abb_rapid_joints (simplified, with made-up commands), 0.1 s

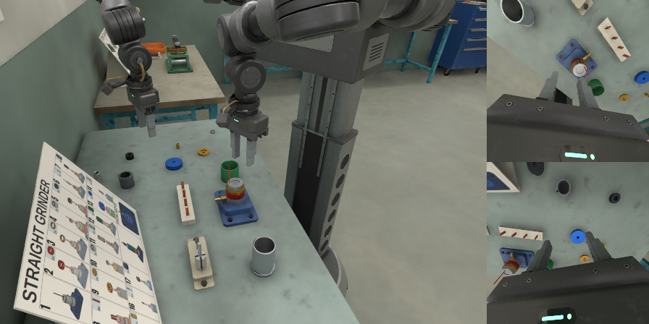R joints 94 45 -116 122 -69 -10 -5, 419 -302 182, 0 0 -100, -18 -98 0, 65. L joints 95 0 -110 121 -70 -6 28, 358 34 203, 0 0 -100, 0 -100 0, 38. Torso joints 862. Base. Camera 822 460 607, -61 -56 -55, -68 73 2
T_ROB_R: MoveAbsJ [94.4,45.0,-116.2,122.2,-68.6,-9.5,-5.2], v10, fine, tool0;
T_ROB_R: g_MoveTo 65.2;
T_ROB_L: MoveAbsJ [95.3,0.4,-110.3,120.9,-69.9,-5.9,28.4], v10, fine, tool0;
T_ROB_L: g_MoveTo 37.6;
Set_torso [861.9];
Set_base [0.0,0.0,0.0];

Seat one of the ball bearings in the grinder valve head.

T_ROB_R: MoveAbsJ [94.3,45.1,-116.2,122.1,-68.6,-9.6,-5.2], v10, fine, tool0;
T_ROB_L: MoveAbsJ [93.2,9.5,-114.2,121.4,-68.1,-9.3,19.3], v400, fine, tool0;
